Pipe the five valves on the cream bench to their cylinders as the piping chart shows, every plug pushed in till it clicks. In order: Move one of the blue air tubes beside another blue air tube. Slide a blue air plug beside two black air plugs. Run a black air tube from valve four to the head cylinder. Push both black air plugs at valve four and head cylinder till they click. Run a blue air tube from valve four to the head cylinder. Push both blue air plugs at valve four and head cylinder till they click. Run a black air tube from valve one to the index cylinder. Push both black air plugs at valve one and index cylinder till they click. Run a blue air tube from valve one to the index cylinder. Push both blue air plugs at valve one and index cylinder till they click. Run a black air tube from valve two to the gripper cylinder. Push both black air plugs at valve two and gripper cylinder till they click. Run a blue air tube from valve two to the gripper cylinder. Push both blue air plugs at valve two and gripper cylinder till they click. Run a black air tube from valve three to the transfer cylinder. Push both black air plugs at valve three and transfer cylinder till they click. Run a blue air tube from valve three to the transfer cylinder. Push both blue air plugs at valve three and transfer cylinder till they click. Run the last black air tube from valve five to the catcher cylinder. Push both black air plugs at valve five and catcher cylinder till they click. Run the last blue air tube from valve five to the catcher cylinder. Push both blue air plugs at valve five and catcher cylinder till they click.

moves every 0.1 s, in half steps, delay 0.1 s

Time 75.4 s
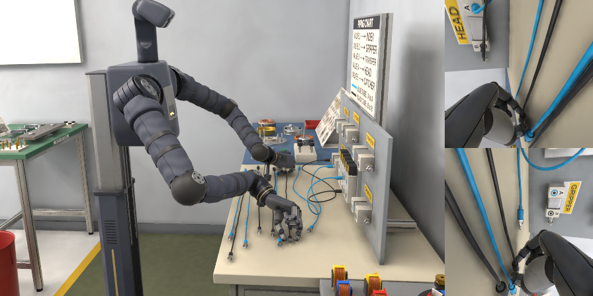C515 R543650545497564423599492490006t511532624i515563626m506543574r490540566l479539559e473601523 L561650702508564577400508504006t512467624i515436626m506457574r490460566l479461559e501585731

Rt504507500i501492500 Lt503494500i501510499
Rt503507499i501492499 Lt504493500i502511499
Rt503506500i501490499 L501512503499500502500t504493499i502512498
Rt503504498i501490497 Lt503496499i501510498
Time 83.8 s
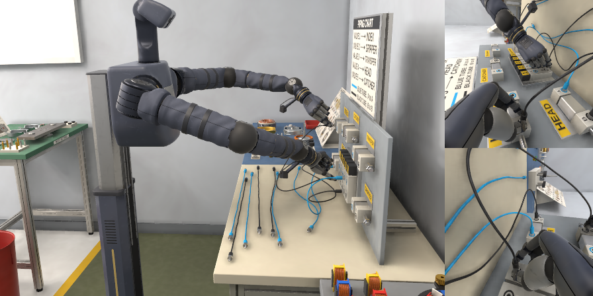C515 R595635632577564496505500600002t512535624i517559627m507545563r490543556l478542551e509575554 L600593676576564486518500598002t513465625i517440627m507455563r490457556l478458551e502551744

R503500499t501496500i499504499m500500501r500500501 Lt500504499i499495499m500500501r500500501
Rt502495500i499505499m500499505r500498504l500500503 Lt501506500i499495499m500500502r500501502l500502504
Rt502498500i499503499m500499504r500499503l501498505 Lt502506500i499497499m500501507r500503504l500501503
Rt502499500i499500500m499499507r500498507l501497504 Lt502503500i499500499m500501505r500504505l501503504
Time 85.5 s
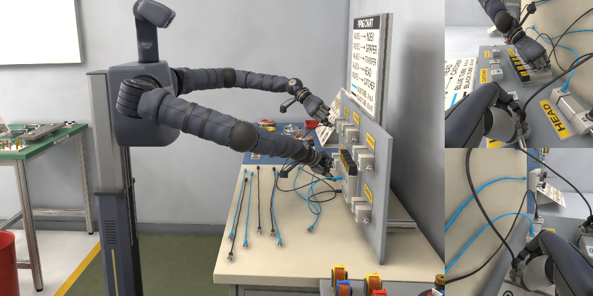C515 R595634632577564496505500600002t515534625i516559626m507543574r490540566l478539559e509574554 L600593676575564486519500598002t515466625i516441626m506456574r490460566l479461560e502551743

R506500499t503524490i505474488r500500497 L506500499t503471487i505525487r500500497
R509500496t503526489i505473487m500500497l501500497 L510498499i505525488m500500497r500500497l501499497
R514500497t502527488i505473487m500500497r500500497 L513498498m500500497r500500497l501499497
R517500496m500500497r500500497l500500498 L517500499m500500497r500500497
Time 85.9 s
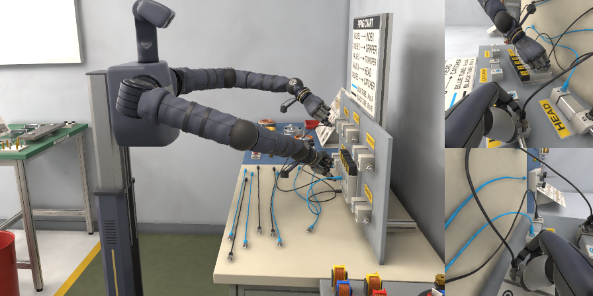C515 R595634632576564496505500600000t516536624i516557625m507543571r490540563l479539557e510573554 L601593676575564486519500598000t516463624i516443625m506456571r490460563l479460556e503552743

R519502495t502526489m500500497r500500497l500500498 L522500499m500500497r500500497l500500498
R525502494t502525489m500500497r500500497l500501498 L526502500
R526502492500500500500 L529502499t500474489m500500497r500499497l500500498
R529504492t500525489m500500497r500501497l500501498 L531502500
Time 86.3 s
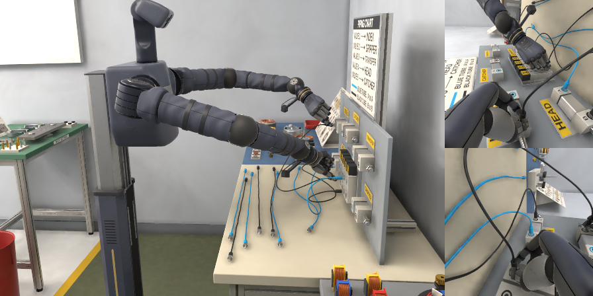C515 R596634632576564497504500600000t518536624i516557625m507544567r490540560l479540554e511571556 L601593676575564485519500598000t518463624i516442625m506456568r490460559l479460554e504552742

R530504490 L531504500
R526504492t498525489m500500497l500501498 L528502501t501473488m500500497r499499498l500499499
Rt500526489m500501498r499501499
R518506494 L522502499
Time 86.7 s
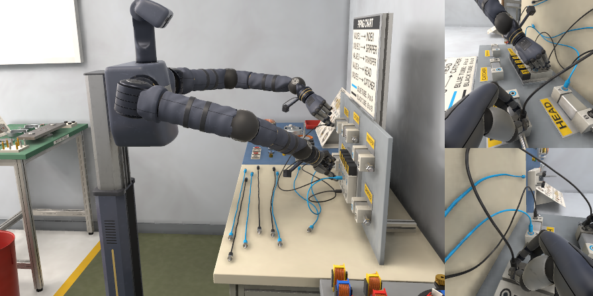C515 R597634632576565497504499600000t519536624i517556625m507544564r490541557l478541552e512568558 L602593676575565485519500598000t518463624i516442625m507456564r490458557l479459552e505553740

R508508495 L510504499m500499499r500498499l500499499
R499506497m500501499r500501499 L500504500
R492506498 L494502499
R492504498 L491502499
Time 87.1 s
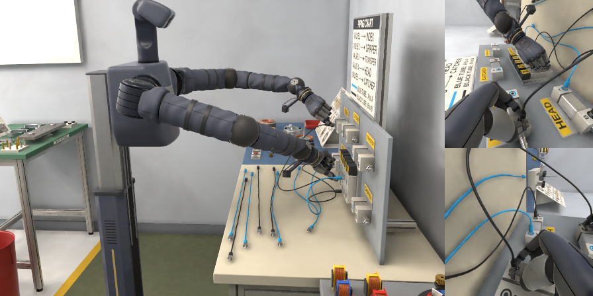C515 R597634632576564497505500600000t518536624i516557625m507545563r490542557l478541551e511571556 L602593676575564486519500598000t517463624i516442625m507455563r490457556l478458551e504552742

hold
hold
hold
R497502498t502516494i503482493 L497500498t502483494i503516494
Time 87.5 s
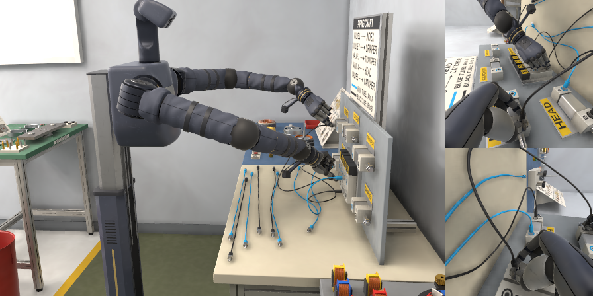C515 R596634632577564497505500600000t516537624i516557626m507545563r490542556l478541551e510573554 L602593676576564486519500598000t516463624i516442625m507455563r490457556l478458551e503552743

R497500498t500503499i500497499 L497498498t500497499i500503499
R489488498500502500500t500499500i500501500 L491490499t500501500i500499500
R479472499500506500500t500498500i500502500 L485478502t500502500i500498500
R472458492500516500500t500496500i500503500 L473466509500490500500t500503500i500497500e476470523
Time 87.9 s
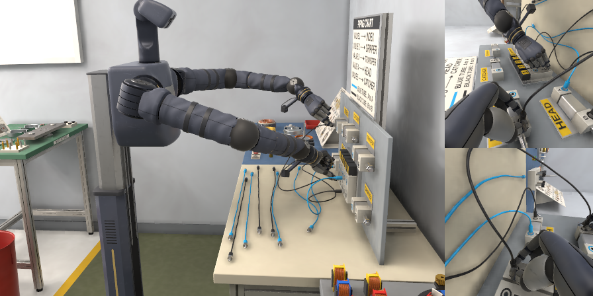C515 R595633632576564496506500600001t516536624i516559626m507545563r490542556l478541551e509573554 L601592676575564486519500598002t516465624i516440625m507455563r490457556l478458551e503552743

R471452482501530498500i500505500m500500502r500499502l500499502e488520481 L468462518500478500500t500504500m500500501e466458529
R472454469501538498500t499496500m500498504r500499504e472546476 L466472529498472499500m500499504r500501502l500501501e459460533
R475460461501538498500m500498508l500498505 L467488538498470499500t499502500m500501507r500502506l501502505
R475472452501538498500i499501500m500499504r500499506 L468506544498470499500i499499500m500501504r500502504l500502504
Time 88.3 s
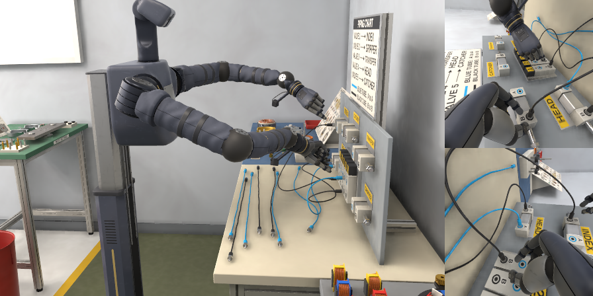C515 R589623626574564480527499596007t516531624i516563626m507544566r490541559l478540553e505579548 L594586681577564498503500600008t516469624i516438625m507455565r490457557l478459551e496545749

R475474452499540497500 L470516541498470499500t499501500m499501506r500502506l501502504
R471484452498540499500m499500502r500500504l501500502 L472528539498470499500m499501505r500501505l500501505
R471486452501538498500r500500502l501500502 L476534535498470499500m500501504r500501505
R473492448501538498500r500500502 L482540533498470499500m500500502r500500502
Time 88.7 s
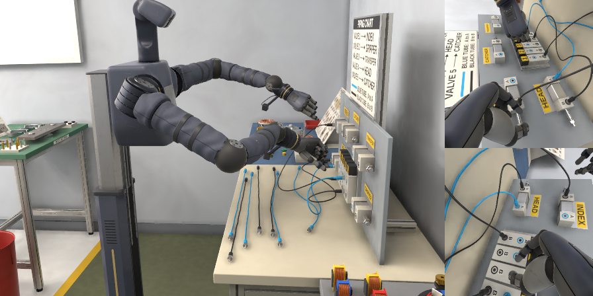C515 R583618615566563460553498585008t515530624i515564626m506543570r490540564l478539557e501586544 L588590691576563514481501598008t515469624i515437625m506457572r490460564l478461558e487542754

R476498448500538500500m500500502l500500502 L486542531500468500500m500500501r500500501
R477502449498538499500m500500502 L488542528500468500500
R476506450498540499500m500500502e496510502 L489544526498468499500m500500501
R478506451500540500500m500500502 L488546523498468499500
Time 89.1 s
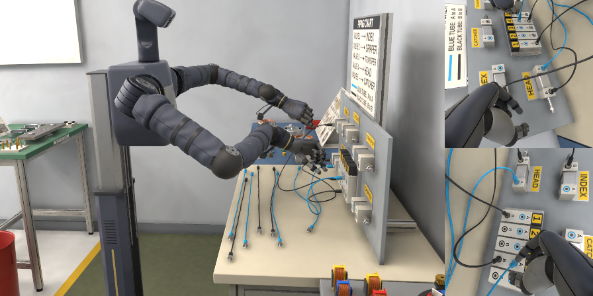C515 R577618603553563444575496566008t515530624i515564626m506543572r490540566l478539559e497590543 L585599698571563530459502591008t515470624i515437625m506457574r490460566l478461559e484548756

R481510451500538500500 L491546523498468499500
R482514449500538500500m500501501 L492544521499470497500
R482516449500538500500 L492546521499470497500e512520491
R484516450500538500500 L493546519498470499500e515516491
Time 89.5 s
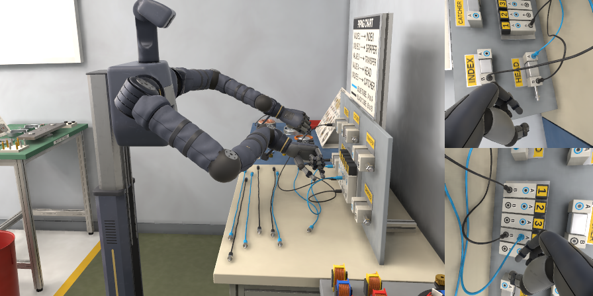C515 R572620592536563431590495542008t515530624i515564626m506543574r490540566l478539560e496593543 L583609703563563545439504579008t515470624i515437625m506457574r490460566l478461559e484554756

R483518452498538499500 L493546519498468499500
R484520453498538499500 L493544519500468500500
R485522451501540498500 L493544519500470500500
R487524452501540498500 L494544517498470499500
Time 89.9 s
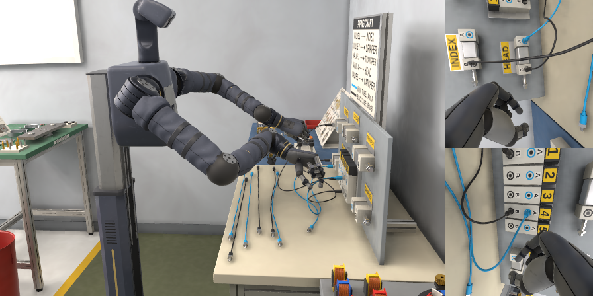C515 R568624581515563424599495516008t515530624i515564626m506544574r490540566l478539560e495596545 L581619708551563558423505563008t515470624i515437625m506457574r490460566l478461559e488558753

R489524453500538500500 L495546516499470497500
R488528455500538500500 L497546517501470498500
R488532458501538498500 L497546517500468500500
R492534460501538498500e501506517 L499546513498468499500
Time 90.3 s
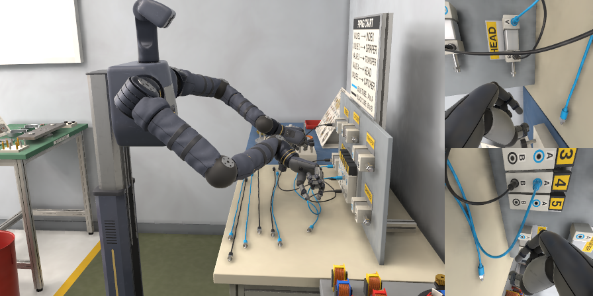C515 R564630571493564423599494486008t515530624i515564626m506544574r490540566l478539560e493598548 L579629712538563568411506545008t515470624i515437625m506457574r490460566l478461559e493564749

R492536463500538500500 L499546509498470499500
R495540466500536500500 L501542506500472500500e530524467
R496542472501534498500 L501540506500476500500
R497540482499522497500 L501534503500486500500
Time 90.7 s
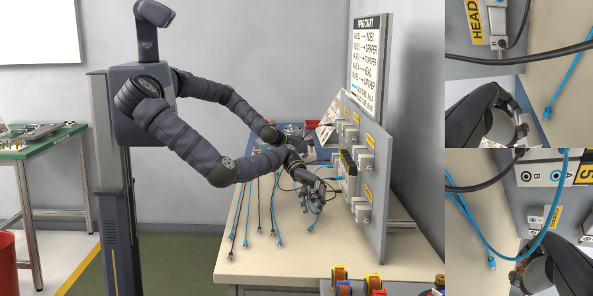C515 R562639563471565429590493457008t515530624i515564626m506544574r490540566l478539560e494601554 L579639715522564574403507522008t515470624i515437625m506457574r490460566l478461559e500572741

R496532491498510499500 L499528502500494500500
R498518496500504500500 L497514501
R498506499 L498504499
hold
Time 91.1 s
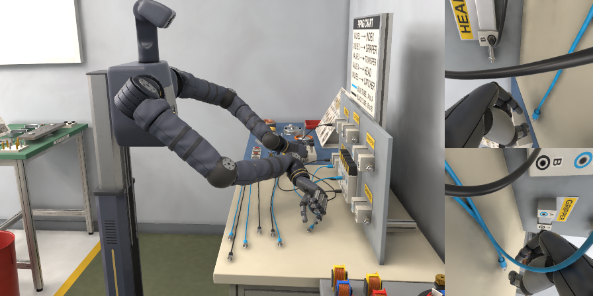C515 R561644561468565431588493452008t515530624i515564626m506544574r490540566l478539560e494602556 L579643715520564574402507519008t515470624i515437625m506457574r490460566l478461559e500574739

L500500500
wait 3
R501500498 L502498501
hold
hold
